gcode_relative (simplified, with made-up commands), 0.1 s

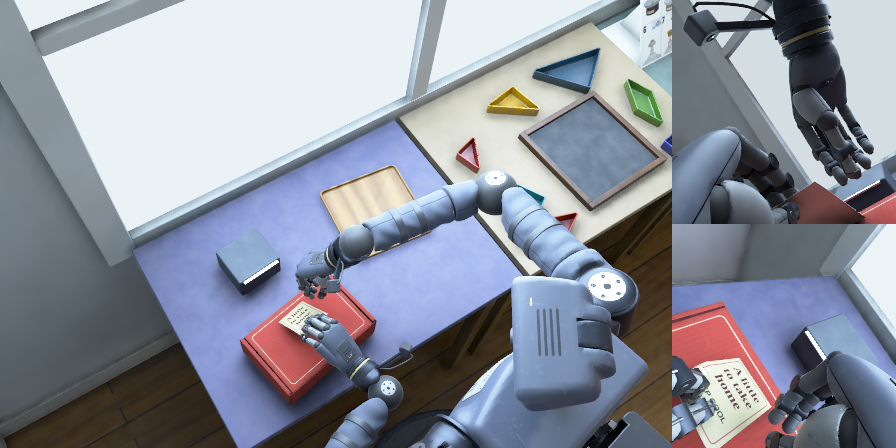R 532 48 147, -23 7 -97, 85 50 -17, 4, tips 14 37 124, 21 57 125, 4 56 125, -12 57 122, -27 59 109. L 476 101 158, 82 5 -58, -57 -4 -82, 0, tips 15 -42 123, 21 -53 125, 4 -54 124, -12 -50 121, -27 -52 109. Base. Camera 63 472 1603, 34 -35 -87, -68 -74 3

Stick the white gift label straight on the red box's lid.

T1 G91 G1 X0.4 Y14.9 Z-0.6 A0.0 B0.0 C0.0 S4.4
T2 G91 G1 X-3.9 Y-0.5 Z-6.2 A0.4 B-1.5 C0.0 S0.0
